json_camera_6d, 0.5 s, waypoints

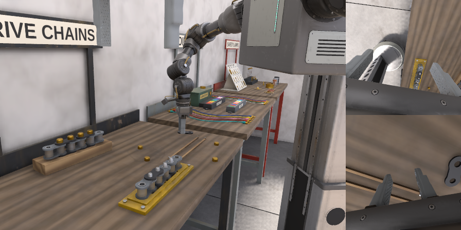R 42 69 1267, -3 97 25, -14 -25 96, 43. L -52 -104 362, -2 97 26, -83 -16 53, 110. Base. Camera 440, 3 -97 -25
{"right": {"position": [0.042, 0.069, 1.267], "rotation": [-0.990, 0.009, -0.143, -0.140, -0.250, 0.958], "gripper": 0.043}, "left": {"position": [-0.052, -0.104, 0.362], "rotation": [-0.556, 0.199, -0.807, -0.831, -0.162, 0.533], "gripper": 0.110}, "base": [0.000, 0.000, 0.000]}

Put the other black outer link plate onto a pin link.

{"right": {"position": [0.067, 0.052, 1.388], "rotation": [-0.995, -0.052, 0.087, 0.097, -0.247, 0.964], "gripper": 0.043}, "left": {"position": [-0.052, -0.104, 0.362], "rotation": [-0.556, 0.198, -0.807, -0.831, -0.161, 0.533], "gripper": 0.110}, "base": [0.000, 0.000, 0.000]}
